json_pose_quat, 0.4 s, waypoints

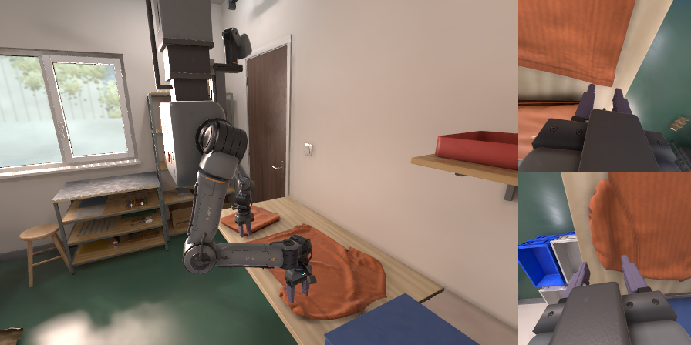R 285 -273 879, 0 0 -100, 100 10 0, 60. L 290 254 871, 0 0 -100, -99 -10 0, 35. Base. Camera -182 -924 1587, 42 87 -27, 90 -44 -2
{"right": {"position": [0.285, -0.273, 0.879], "rotation": [0.001, -0.671, -0.741, 0.001], "gripper": 0.060}, "left": {"position": [0.290, 0.254, 0.871], "rotation": [0.001, -0.742, 0.671, 0.000], "gripper": 0.035}, "base": [0.000, 0.000, 0.000]}

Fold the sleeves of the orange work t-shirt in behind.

{"right": {"position": [0.286, -0.274, 0.815], "rotation": [0.001, -0.671, -0.741, 0.000]}, "left": {"position": [0.291, 0.257, 0.814], "rotation": [0.001, -0.743, 0.670, -0.001]}}
